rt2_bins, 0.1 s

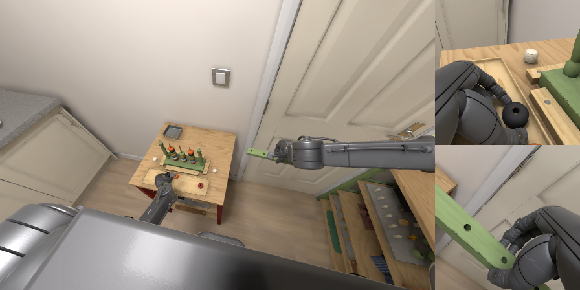R 459 -154 1096, 0 0 -100, 100 -2 0, 23, tips 14 21 105, 19 57 105, 5 57 105, -8 36 47, -18 35 43. L 398 365 816, 68 0 -73, 0 -100 0, 21, tips 12 -17 104, 12 -62 105, 5 -38 53, -8 -34 48, -19 -34 43. Base. Head 12 54. Camera 124 15 1581, 57 12 -81, 21 -98 0

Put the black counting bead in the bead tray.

0 128 128 128 128 128 128 228 128 128 128 128 128 128 128 128 128 128 128 128 128 128 128 128 128 128 128 128 128 186 128 128 128 128 128 128 128 129 129 128 128 129 128 128 129 128 128 128 128 128
